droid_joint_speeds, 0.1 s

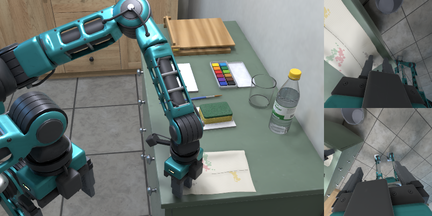R joints 109 3 -87 82 -71 97 -100, 405 63 1047, 0 0 -100, 0 -100 0, 94. L joints -57 129 28 96 111 -55 26, 453 363 836, 0 0 -100, -2 -100 0, 30. Torso joints 145. Camera 754 -111 1571, -47 60 -64, 78 62 1

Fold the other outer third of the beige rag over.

[0.00, -0.01, 0.00, -0.03, 0.00, 0.00, -0.01, 0.00, -0.05, 0.01, 0.01, -0.03, 0.00, 0.03, -0.02, 0.68, 0.000]
